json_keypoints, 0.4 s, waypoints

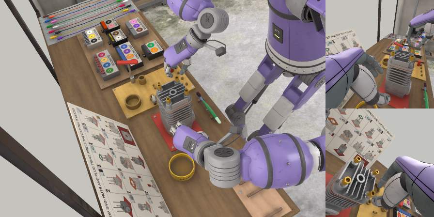R 429 -33 244, 1 -21 -98, 98 -17 4, 11, tips 15 28 124, 15 66 126, 7 44 74, -10 40 66. L 488 178 214, -40 -48 -78, -64 76 -13, 49, tips 15 -15 124, 24 -78 126, 6 -79 125, -10 -41 66. Base. Camera 678 537 891, -18 -57 -80, -89 43 -11
{"right": {"points": [428.0, -7.8, 361.0, 413.6, -30.4, 243.0, 444.5, -35.7, 244.4], "thumb": [14.9, 28.4, 124.3], "index": [15.1, 65.8, 125.7], "middle": [6.7, 43.8, 73.5], "ring": [-10.0, 40.2, 65.9]}, "left": {"points": [535.3, 235.5, 307.9, 465.5, 204.5, 209.2, 509.6, 152.3, 218.5], "thumb": [15.3, -14.7, 124.3], "index": [23.9, -78.4, 125.7], "middle": [6.4, -78.9, 125.5], "ring": [-10.2, -40.6, 65.9]}, "base": [0.0, 0.0, 0.000]}

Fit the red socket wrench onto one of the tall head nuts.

{"right": {"points": [428.1, -7.7, 367.0, 411.4, -29.9, 248.9, 446.8, -36.0, 250.5], "thumb": [14.9, 22.9, 125.3], "index": [15.1, 72.8, 126.7], "middle": [5.7, 44.3, 80.5], "ring": [-10.0, 40.2, 66.0]}, "left": {"points": [535.7, 235.4, 308.3, 465.9, 204.3, 209.5, 510.0, 152.3, 218.8], "thumb": [15.3, -14.2, 124.3], "middle": [6.4, -78.9, 125.6], "ring": [-10.2, -40.8, 65.3]}, "base": [0.0, 0.2, 0.000]}
